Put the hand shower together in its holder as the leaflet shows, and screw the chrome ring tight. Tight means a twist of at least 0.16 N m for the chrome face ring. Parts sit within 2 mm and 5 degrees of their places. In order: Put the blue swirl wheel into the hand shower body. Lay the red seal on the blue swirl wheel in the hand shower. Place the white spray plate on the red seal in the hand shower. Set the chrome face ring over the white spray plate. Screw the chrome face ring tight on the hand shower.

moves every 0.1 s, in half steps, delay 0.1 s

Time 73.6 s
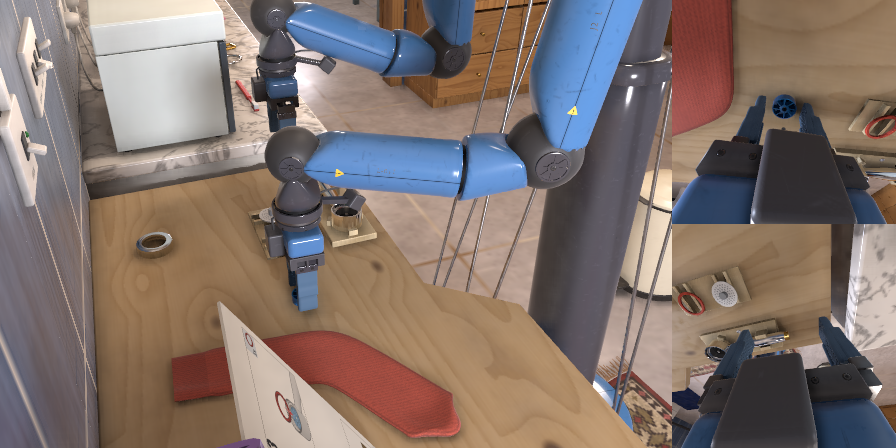C534 R473635520500600500473500596094e551600535 L485657438500600499473500596050e568599431

hold
hold
hold
hold
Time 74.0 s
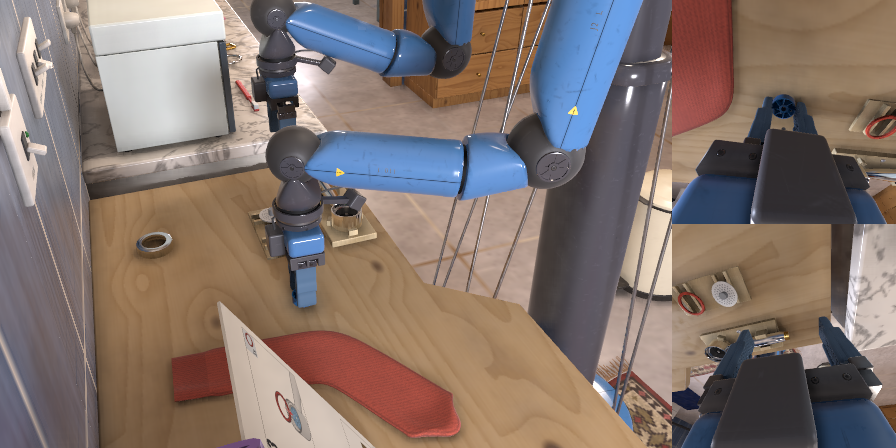C534 R473635520500600500473500596094e551600535 L485657438500600499473500596032e568599431

L500502497502500499496
hold
L503502498
hold
L503490498
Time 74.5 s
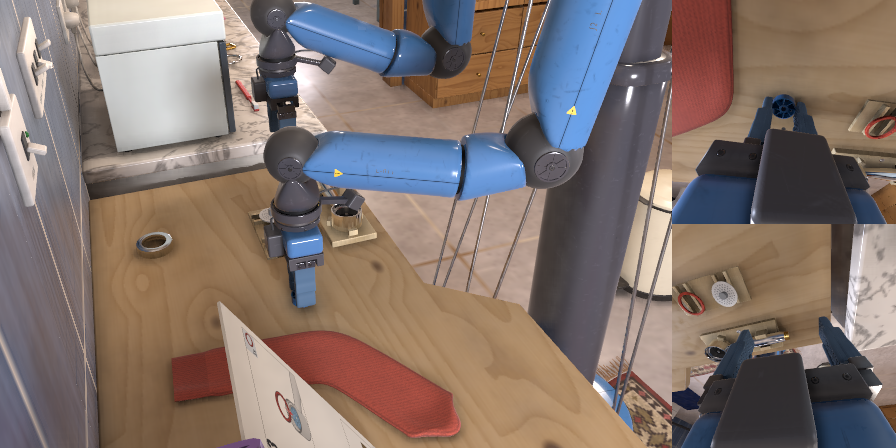C534 R473635520500600500473500596094e551600535 L485657437500600500473500596032e568599431

L503470498
L505448506
L510430523
L518436547500500500500
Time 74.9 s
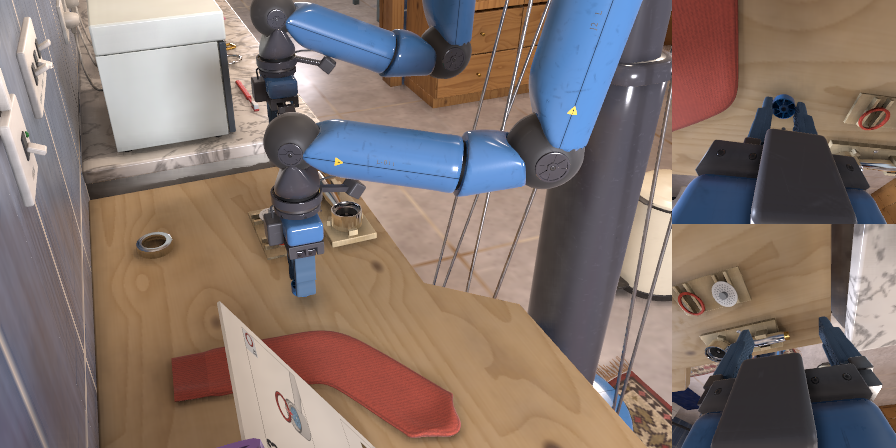C534 R473635520500600500473500596094e551600535 L485649439500600500473500596032e568599432

L527466572
L533490590
L534500599
L533502598
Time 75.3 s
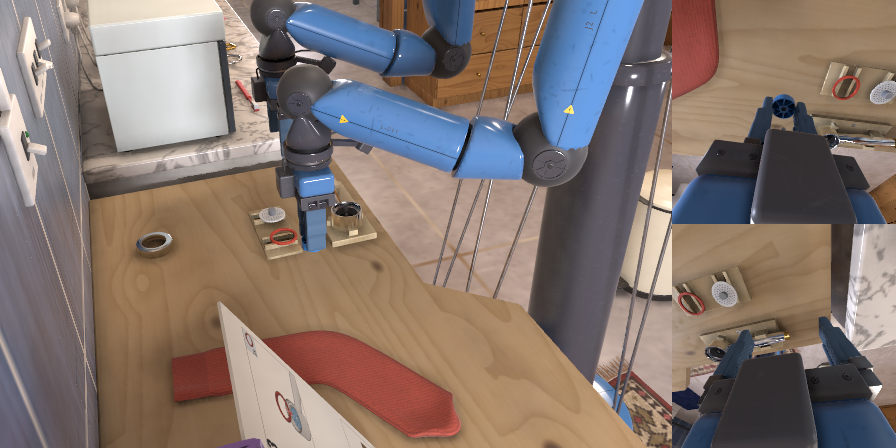C534 R473635520500600500473500596094e551600535 L490641456500600499472501596032e570599434

L532504593
L530504583
L523502568
L518502551
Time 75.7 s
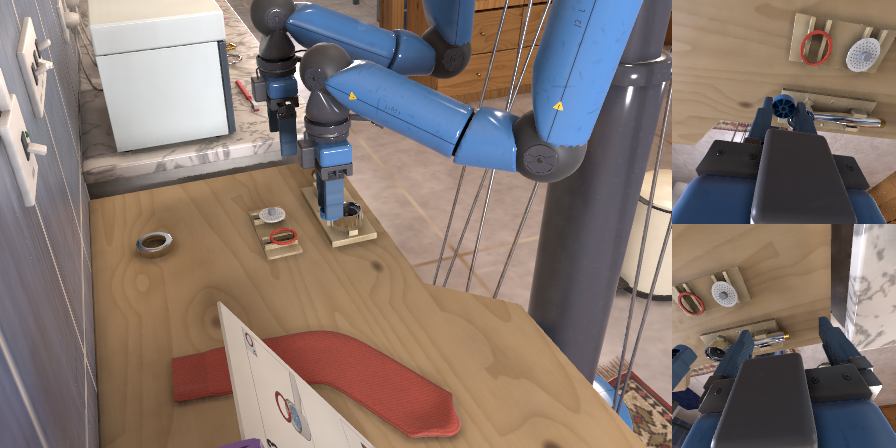C534 R473635520500600500473500596094e551600535 L496642475500600499473501596032e570599437

L512502533
L509502518
hold
hold
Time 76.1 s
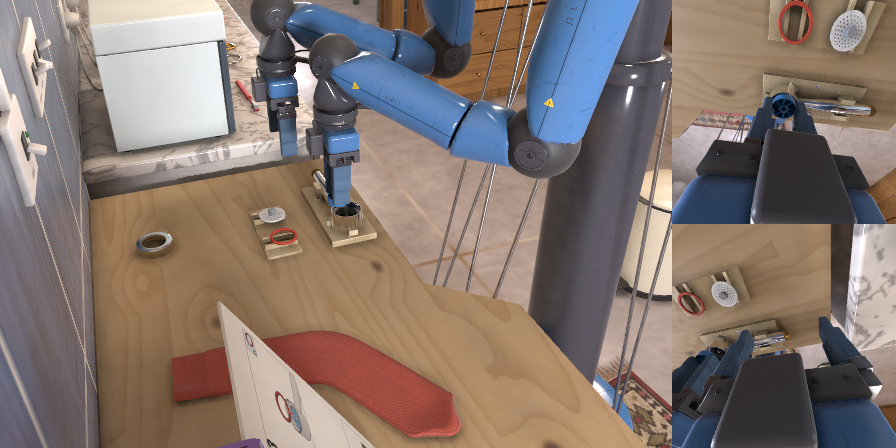C534 R473635520500600500473500596094e551600535 L498642482500600500473500596032e569599438

hold
hold
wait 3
L514510502
L524518505
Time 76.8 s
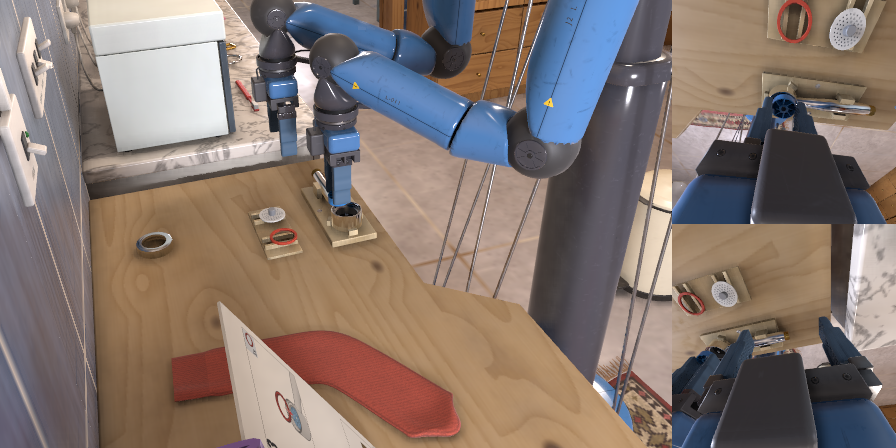C534 R473635520500600500473500596094e551600535 L498642482500600500472500596032e569599438

L521522502
L513520500
L506520498
L503518498
